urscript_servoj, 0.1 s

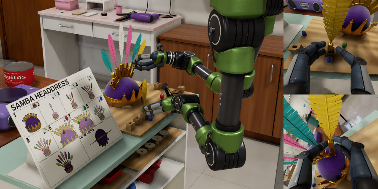R joints 36 9 90 100 -70 54, 657 -402 157, 94 14 -31, -13 -70 -70, 12, tips 0 -14 145, 12 15 147, -12 15 147. L joints -53 -5 103 -6 -26 113, 486 -152 67, 91 -11 -41, -12 -99 1, 24, tips 0 21 146, 12 -20 146, -12 -20 146. Torso joints 544. Base. Camera -159 1366 816, 38 -84 -39, -91 -41 0
servoj([0.6315, 0.1629, 1.5644, 1.7429, -1.2186, 0.9377]) # right
rq_move(230) # right
set_thumb([0.000, -0.014, 0.145]) # right
set_index([0.012, 0.015, 0.147]) # right
set_middle([-0.012, 0.015, 0.147]) # right
servoj([-0.9168, -0.0917, 1.7997, -0.1071, -0.4520, 1.9677]) # left
rq_move(206) # left
set_thumb([0.000, 0.021, 0.146]) # left
set_index([0.012, -0.020, 0.146]) # left
set_middle([-0.012, -0.020, 0.146]) # left
set_torso([0.544])
set_base([0.000, 0.000, 0.0000])

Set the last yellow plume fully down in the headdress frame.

servoj([0.6216, 0.1550, 1.5594, 1.7468, -1.2118, 0.9230]) # right
rq_move(255) # right
set_thumb([0.000, -0.010, 0.144]) # right
set_index([0.012, 0.011, 0.146]) # right
set_middle([-0.012, 0.011, 0.145]) # right
servoj([-0.9012, -0.0796, 1.7794, -0.0755, -0.4425, 1.9349]) # left
set_thumb([0.000, 0.021, 0.145]) # left
set_base([0.000, 0.000, 0.0001])
